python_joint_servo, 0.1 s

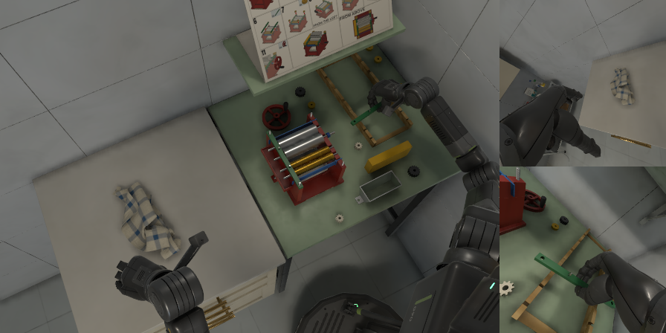R joints -15 51 41 90 49 -70 2, 331 -669 73, 0 -1 -100, 88 -47 1, 9, tips 15 36 124, 24 59 125, 7 59 125, -10 43 56, -22 42 51. L joints 89 22 -47 75 49 -102 36, 596 152 387, 0 0 -100, -100 0 0, 96, tips 15 12 123, 21 -106 124, 4 -106 125, -13 -107 122, -28 -104 102. Torso joints 381. Base. Camera 310 200 1329, 22 -36 -91, -89 -45 -3
right.servo_j([-0.259, 0.894, 0.724, 1.563, 0.853, -1.224, 0.027])
right.gripper.move(0.009)
right.move_thumb(0.015, 0.036, 0.124)
right.move_index(0.024, 0.059, 0.125)
right.move_middle(0.007, 0.059, 0.125)
right.move_ring(-0.010, 0.043, 0.056)
right.move_little(-0.022, 0.042, 0.051)
left.servo_j([1.556, 0.379, -0.826, 1.317, 0.850, -1.785, 0.621])
left.gripper.move(0.096)
left.move_thumb(0.015, 0.012, 0.123)
left.move_index(0.021, -0.106, 0.124)
left.move_middle(0.004, -0.106, 0.125)
left.move_ring(-0.013, -0.107, 0.122)
left.move_little(-0.028, -0.104, 0.102)
torso.move(0.381)
base.move(0.000, 0.000, 0.000)

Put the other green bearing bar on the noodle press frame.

right.servo_j([-0.260, 0.933, 0.736, 1.605, 0.983, -1.270, -0.096])
right.gripper.move(0.000)
right.move_thumb(0.018, 0.057, 0.116)
right.move_index(0.022, 0.047, 0.121)
right.move_middle(0.006, 0.048, 0.120)
right.move_ring(-0.011, 0.042, 0.056)
right.move_little(-0.021, 0.041, 0.051)
